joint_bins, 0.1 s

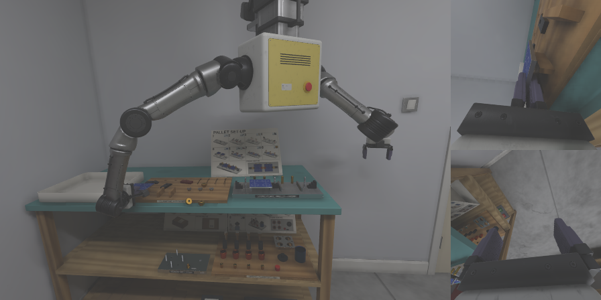R joints -54 0 72 113 51 -90 -11, -119 -561 938, 1 0 -100, -76 -65 -1, 94. L joints 24 66 -113 51 -115 -91 107, 281 591 878, 83 -55 -6, -5 4 -100, 6. Torso joints 660. Base. Camera -714 638 1228, 87 -45 -20, -47 -88 -4

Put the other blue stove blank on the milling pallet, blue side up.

128 128 128 128 128 128 128 255 132 140 128 153 123 136 117 0 128 128 128 128
